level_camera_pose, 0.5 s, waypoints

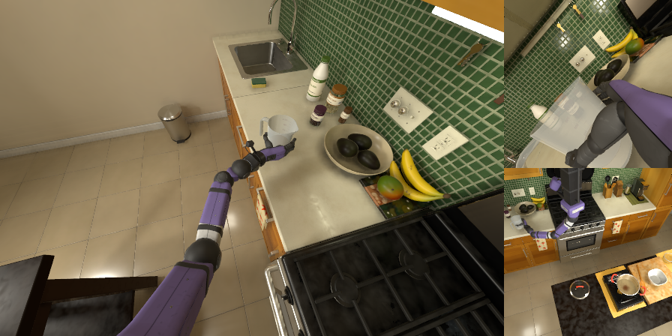R 120 549 504, 25 10 96, 97 0 -25, 93, tips 14 -10 121, 20 113 113, 3 111 120, -13 109 117, -28 104 96. Base. Head 55 58. Camera 1583, 0 85 53, 100 0 0
R530637376525510596597500475093t500500500i500500500m500500500r500500500l500500500 B500500500 E500500

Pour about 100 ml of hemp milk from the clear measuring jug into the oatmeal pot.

R515617362516510598599500484092t503547498i500479506m501483503r500493502
